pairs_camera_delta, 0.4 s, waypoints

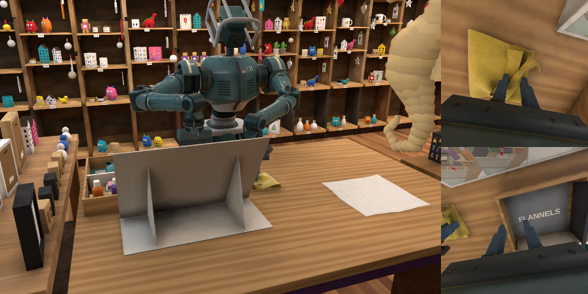R -86 54 1210, 1 94 34, -95 11 -28, 35. L 113 114 1292, -4 96 27, -95 5 -30, 25. Base. Camera 560, -1 -94 -33

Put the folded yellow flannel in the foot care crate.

L: position x=-35 y=+3 z=-10 rotation rx=-3.5 ry=-1.1 rz=+3.4
